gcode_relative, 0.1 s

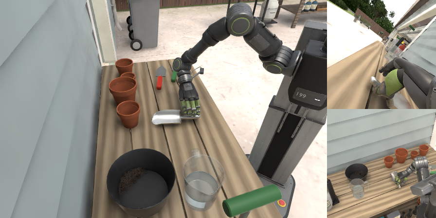R 322 -388 938, 14 29 -95, 75 60 29, 42, tips 16 21 113, 25 79 114, 7 79 114, -11 80 111, -28 80 98. Camera 986 -88 1558, -62 -44 -65, -57 82 -2

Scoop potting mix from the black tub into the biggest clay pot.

G91 G1 X0.4 Y0.4 Z-6.7
